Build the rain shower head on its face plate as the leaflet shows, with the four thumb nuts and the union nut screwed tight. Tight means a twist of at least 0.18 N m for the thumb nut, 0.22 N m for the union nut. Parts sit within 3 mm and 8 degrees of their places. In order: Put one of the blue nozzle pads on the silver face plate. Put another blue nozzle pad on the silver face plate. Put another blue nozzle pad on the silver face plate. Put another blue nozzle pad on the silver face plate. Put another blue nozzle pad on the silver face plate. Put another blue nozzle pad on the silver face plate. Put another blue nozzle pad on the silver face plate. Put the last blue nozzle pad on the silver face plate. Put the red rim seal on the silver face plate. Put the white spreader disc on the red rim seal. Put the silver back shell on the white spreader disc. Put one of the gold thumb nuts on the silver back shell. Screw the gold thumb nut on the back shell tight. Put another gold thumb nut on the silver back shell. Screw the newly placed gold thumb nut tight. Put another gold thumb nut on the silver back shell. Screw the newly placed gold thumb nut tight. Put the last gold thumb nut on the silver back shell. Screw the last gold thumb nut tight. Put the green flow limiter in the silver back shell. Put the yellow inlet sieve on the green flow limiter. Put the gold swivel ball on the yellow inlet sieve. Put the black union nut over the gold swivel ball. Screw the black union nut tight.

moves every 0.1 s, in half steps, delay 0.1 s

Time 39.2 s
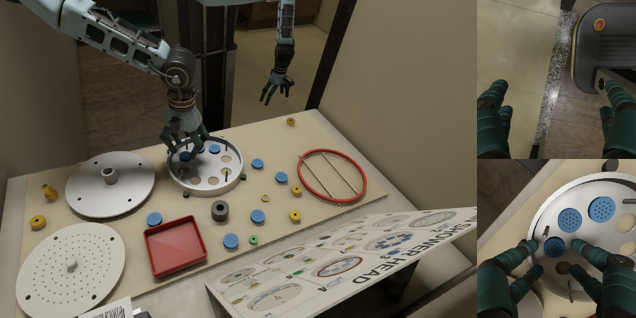C547 R475623372500600500596500472038t518471632i519525631m481525631r481475631e410529377 L557678521500600500420500440111t519566631i519434631m481434631r481566631e552555555

R578480497500428500500e548538465
R600492496500406500500e571552453
R619496496500390500500
R627498495500382500500
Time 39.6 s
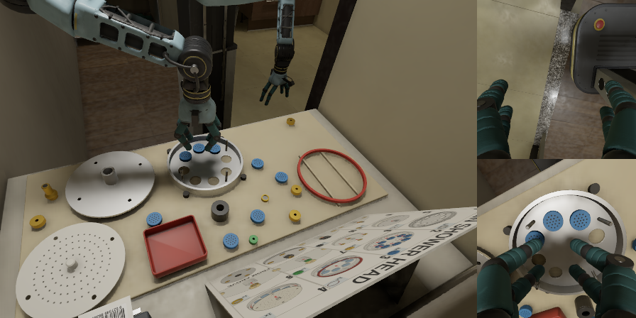C547 R486618372500600500600500508032t519476632i519524631m481524631r481477631e416534372 L557678521500600500420500440111t519566631i519434631m481434631r481566631e552555555

R632498497499380499500
R629500497499380499500
R620504497499388499500
R606508498499400499500e604518480
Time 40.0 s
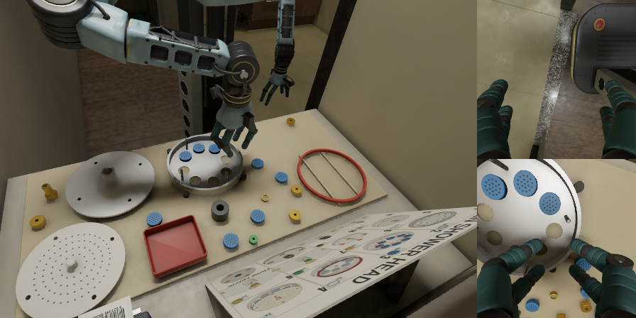C547 R509618371500600500570500572032t519476632i519524631m481524631r481477631e435544364 L557678521500600500420500440111t519566631i519434631m481434631r481566631e552555555

R582510498499422499500
R557510500499446499500
R530506500499470499500
R511504499
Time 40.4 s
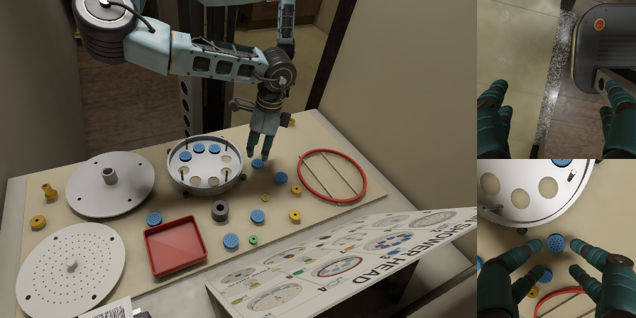C547 R525619370499600500525500597032t519476632i519524631m481524631r481477631e451546362 L557678521500600500420500440111t519566631i519434631m481434631r481566631e552555555

R501500499500496497500
hold
hold
R492522500
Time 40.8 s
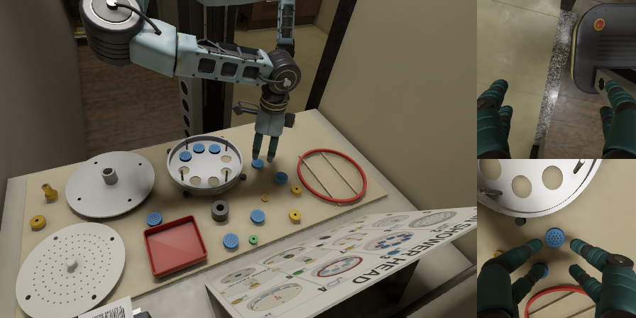C547 R526620370500600500520500598032t519476632i519524631m481524631r481477631e452547362 L557678521500600500420500440111t519566631i519434631m481434631r481566631e552555555

R486544501
R483556501
R487550502
R493538502
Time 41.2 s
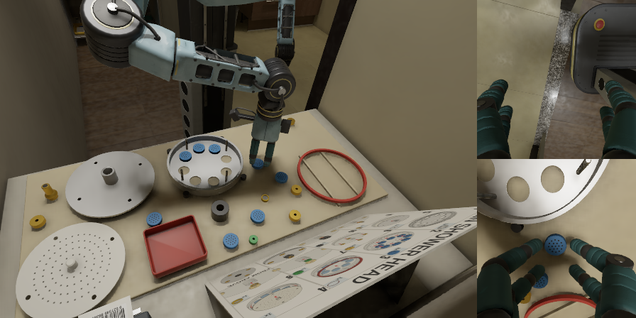C547 R525626370500600500520500598032t519476632i519524631m481524631r481477631e451549363 L557678521500600500420500440111t519566631i519434631m481434631r481566631e552555555

R497526500t500507500i500493500m500494500r500506500
R500514500t500504499i500497499m500498499r500503499
R499508501t500506498i500491498m500492498r500509498
Rt500506500i500495500m500495500r500505500
